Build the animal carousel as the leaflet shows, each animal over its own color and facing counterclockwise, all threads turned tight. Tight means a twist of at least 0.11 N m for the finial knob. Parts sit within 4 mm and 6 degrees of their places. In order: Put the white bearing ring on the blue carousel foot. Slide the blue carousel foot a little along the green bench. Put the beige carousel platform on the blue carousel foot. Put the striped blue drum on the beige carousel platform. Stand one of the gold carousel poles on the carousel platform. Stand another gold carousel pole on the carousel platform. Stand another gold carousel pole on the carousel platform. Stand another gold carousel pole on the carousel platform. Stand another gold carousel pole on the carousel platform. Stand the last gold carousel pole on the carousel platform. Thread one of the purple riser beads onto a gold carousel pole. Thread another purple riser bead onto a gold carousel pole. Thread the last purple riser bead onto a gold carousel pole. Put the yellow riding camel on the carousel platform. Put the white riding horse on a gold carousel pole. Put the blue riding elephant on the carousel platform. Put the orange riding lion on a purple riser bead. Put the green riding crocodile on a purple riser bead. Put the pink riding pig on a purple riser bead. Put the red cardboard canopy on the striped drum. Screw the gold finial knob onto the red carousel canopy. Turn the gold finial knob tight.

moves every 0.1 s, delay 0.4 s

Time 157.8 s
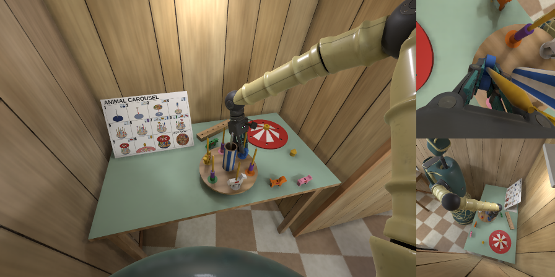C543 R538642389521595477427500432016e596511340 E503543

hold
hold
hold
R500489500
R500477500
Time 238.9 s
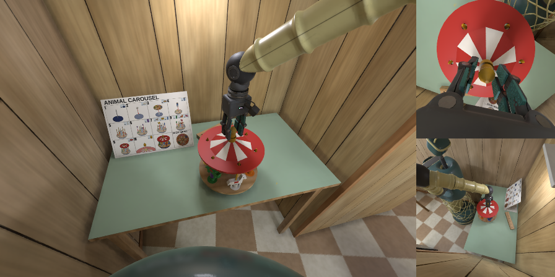C543 R522599371500600500415500448041e599474306 E503543

R499501500501447500500e522527512
R499500500501446500500
R500500500500446500500e519527510
R500500500500446499500
R500500500500446499500e515524509
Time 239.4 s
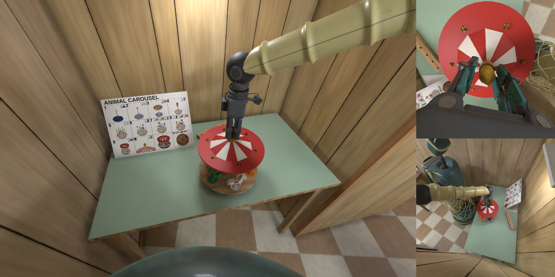C543 R522599370500600500499500400041e615489313 E503543

R499500499500445500500
R500501499500446500500e513523508
R500500500500446500500
R499500500500446500500e510520507
R499500500500446500500
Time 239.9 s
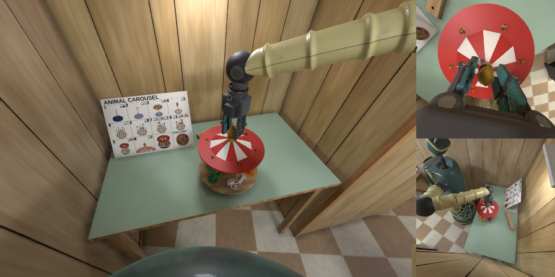C543 R522598371500600500584500446041e624502318 E503543

R500501500500456500500e507517506
R500500500500477500500
hold
hold
R499500499500501500482
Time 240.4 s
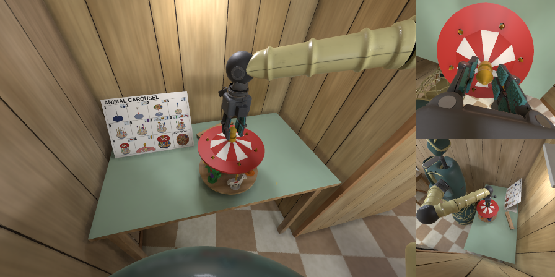C543 R522598370500600500590500543041e630513322 E503543

hold
R500500500
hold
R501500501500510500500
R501500501500531500493e496490496
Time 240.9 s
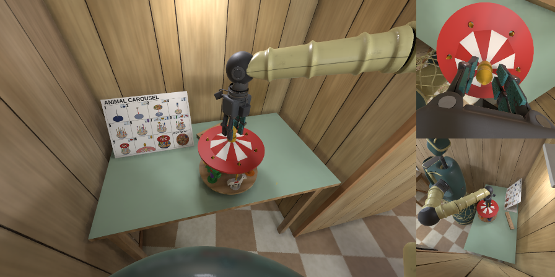C543 R522599370500600500580500560040e630516323 E503543

R501500501500548500500
R501500501500554500504e492481493
R500500501500555500500
R500500501500555500500e490480493
R500500501500555500500
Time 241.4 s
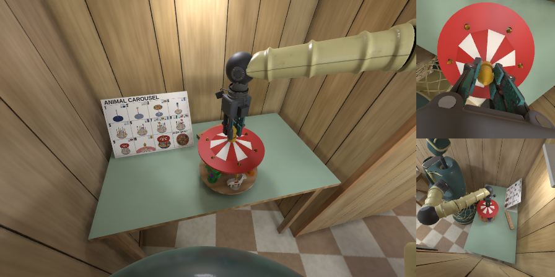C543 R522599370500600500590500543028e630514323 E503543

R500500501500554500500e487478492
R499500501500555500500
R499500501500554500500e483475491
R499500501500554500500
R499500502500555500500e479474490
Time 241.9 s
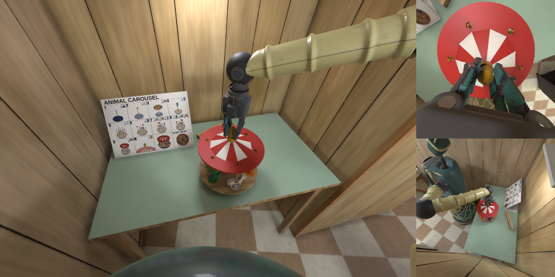C543 R522599370500600500584500446028e624503319 E503543

R499500502500556500500
R499500502499555500500e473473489
R499500503499548500500
R499499503500534500500e481484493
R499499503500523500500
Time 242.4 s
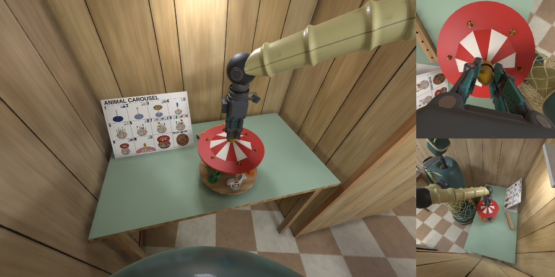C543 R522599370499600500500500400028e616490313 E503543

R499499503500519500500
R499499503500519499500
R499499503500518500500
R499499503501525500500e485489494
R499499503501539500500
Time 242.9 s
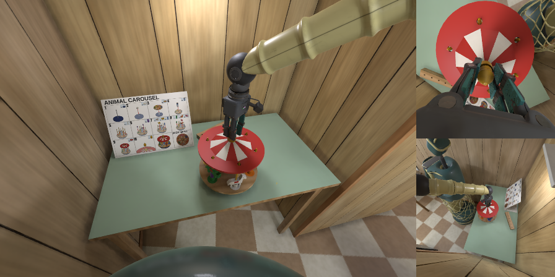C543 R522599370499600500432499427028e606479308 E503543

R499499503500550500500
R499499503500555500500e457476485
R500499503500549500500
R500499503500534499500
R500499503500523499500
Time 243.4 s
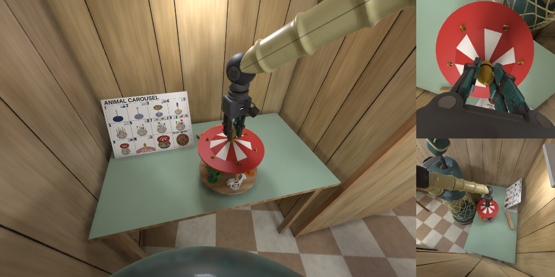C543 R522599370499600500406499466028e596473305 E503543

R500499503500519500500
R500499503500519500500e485495495
R500499503501519499500
R500499503501525499500
R500499503500539500500e466490491
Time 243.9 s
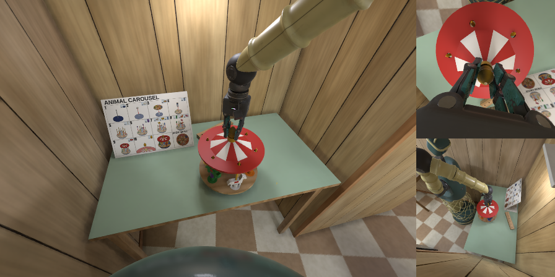C543 R522599370500600500408500538028e580463298 E503543

R500499503500550500500
R500499503500554500500e451491487
R500499503500555499500
R500499503500555499500e448496487
R500499502500555499500
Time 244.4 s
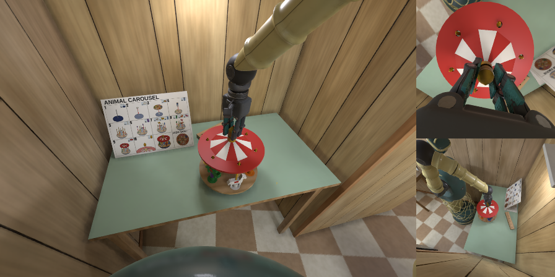C543 R522599370499600500435500576028e568459294 E503543

R501499502500555500500
R501499502500545500500
R500499502500523500500
hold
hold
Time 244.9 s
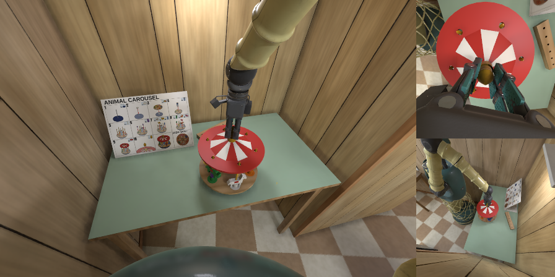C543 R522599370500600500530500596027e542456287 E503543

R500500500
hold
hold
hold
R500500500500500500514
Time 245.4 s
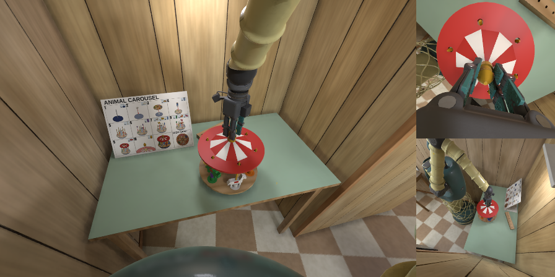C543 R522599370500600500565500576027e530457284 E503543

hold
hold
hold
hold
R500499501500485500500
R500499502500465499500
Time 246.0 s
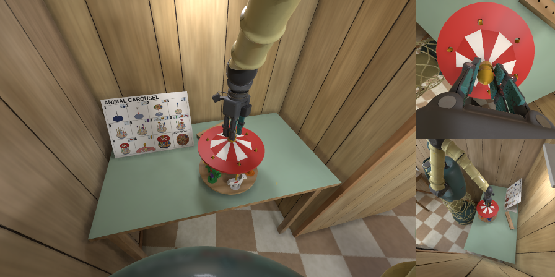C543 R522599370500600500565500576039e530457284 E503543

R501500501500453499500e542498510
R500500500500450500500
R500499500500450500500
R499500500500450500500e547504512
R499500500500450500500
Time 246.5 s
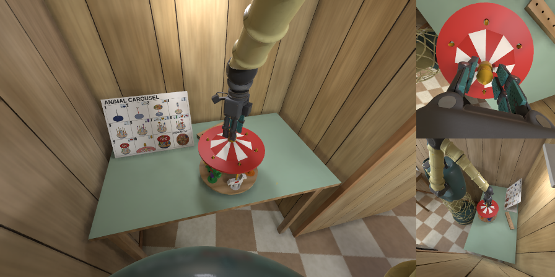C543 R522599370500600500545500589042e536456286 E503543

R500500500500450500500
R500500500500451500500e547512514
R499500500500451500500
R500500500500465500500
R500500500500486500500
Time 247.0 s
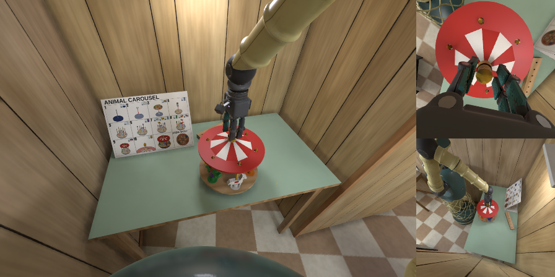C543 R522599370500600500454500589042e561458292 E503543

R498500499500497500500
R498500499500500500482
hold
R501500500
R499499501500500500492
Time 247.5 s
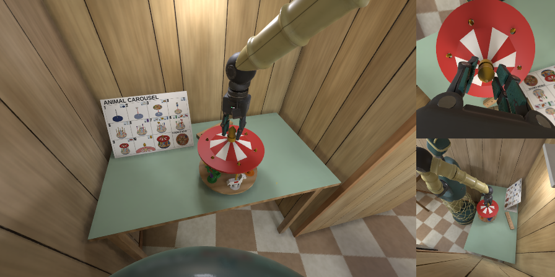C543 R522599371500600500408500539042e578463298 E503543

R499499501500501500500
R499500501500515500500
R499500501500535500504e471490491
R499500501500547500500
R499500501500550500500
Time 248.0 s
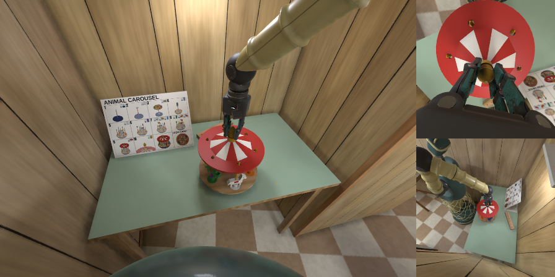C543 R522599370500600500408500539028e579463298 E503543

R499500501500551500500e452489486
R498499501500551499500e452492487
R498499502500542499500
R498499502500530499500
R499499503501523500500
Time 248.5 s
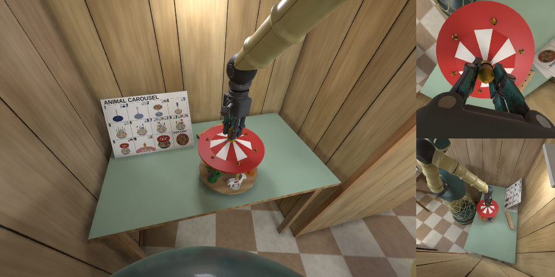C543 R522599370499600499446500584028e564459293 E503543

R499499503501520500500
R499499503500516500500
R499499503500511500500
R500499503501508500500
R500499503501508500500e496500499
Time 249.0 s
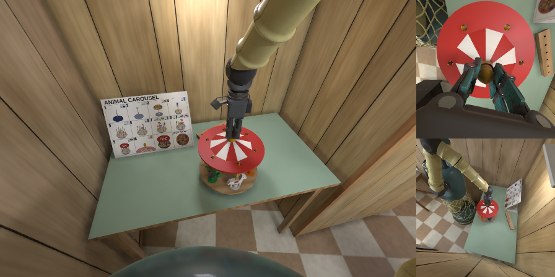C543 R522599370500600500510500599027e546456288 E503543

R500499503500508500500
R500499503500508500500
R500499503501506500500
hold
hold
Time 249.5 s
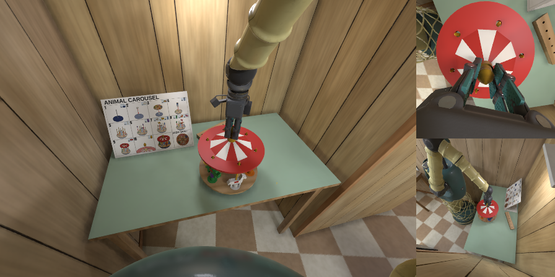C543 R522599370500600500529500596027e541456287 E503543

R500500500500500500500
hold
hold
hold
R500500501500500500528
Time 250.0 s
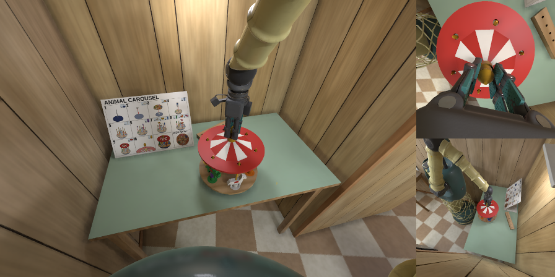C543 R522599370500600500535500594027e539456287 E503543

hold
hold
hold
R500498499
R500491500500497500500
R500482501500491500500
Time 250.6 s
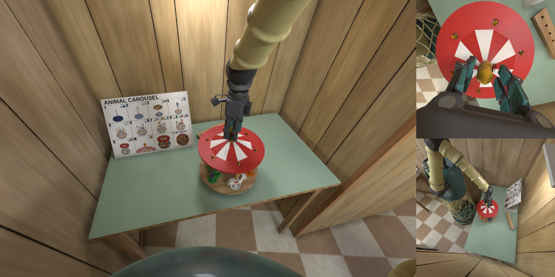C543 R522599370500600500535500594056e539456286 E503543

R500469500500482500500
R499461497500475500500
R498460491501471500500e536489477
R497465484500470500500e538490477
R496472475500470500500e537492475
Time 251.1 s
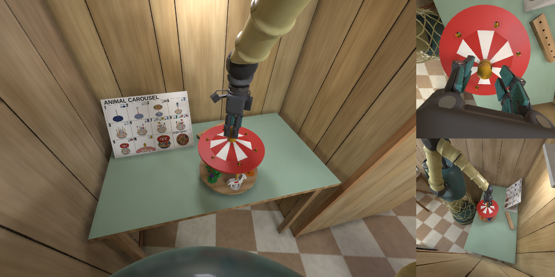C543 R522594370500600500526500597055e541455284 E503543

R494479468500470500500
R494483465500471500500
R494484468500473500500e534497480
R495489475499479500500e533501490
R497494484499487500500e528503497
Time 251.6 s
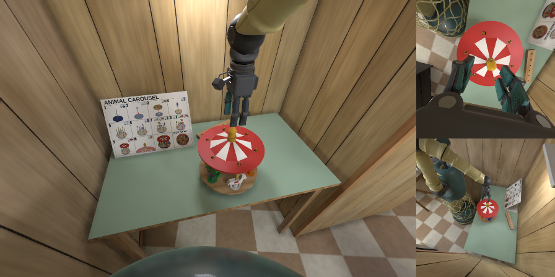C543 R521575362500600501472499596055e559449272 E503543

R499497493499494500500e516503501
R499499497e506501502
Re501501502
hold
R500500500500500500500
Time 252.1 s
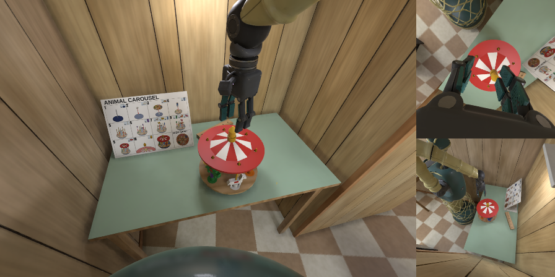C543 R519569349500600501438499578055e576448263 E503543

R500500500
hold
hold
hold
hold
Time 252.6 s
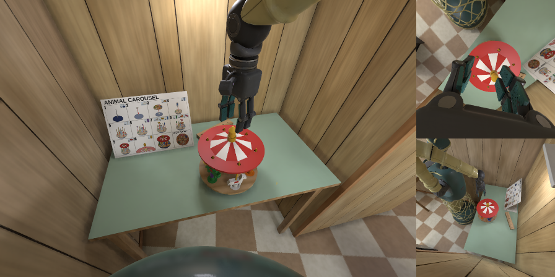C543 R519569348500600501437499578055e578449263 E503543

hold
hold
hold
hold
hold
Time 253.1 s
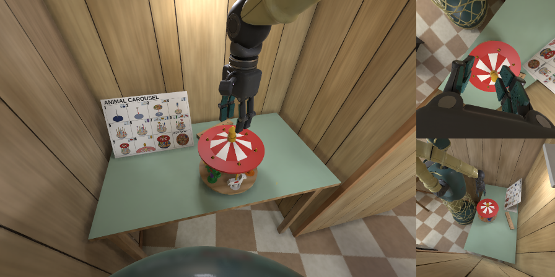C543 R519569348500600501438499578055e578449263 E503543

hold
hold
hold
hold
hold
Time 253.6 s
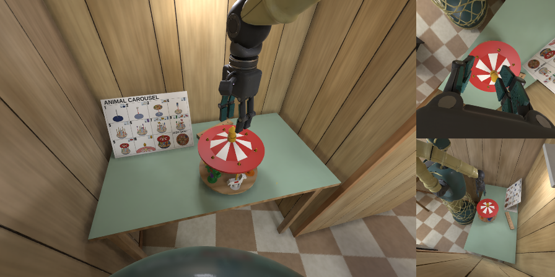C543 R519569348500600501438499578055e578449263 E503543

done
